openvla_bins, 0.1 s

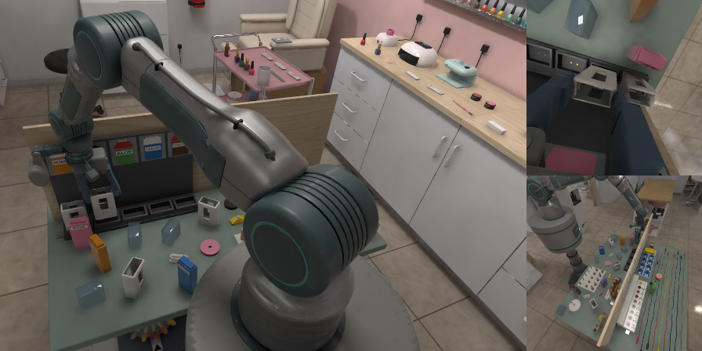R -484 59 1032, -13 75 65, -91 18 -38, 60. Base. Camera 878, 12 -77 -63

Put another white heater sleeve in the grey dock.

127 130 130 128 128 128 154 128 128 128
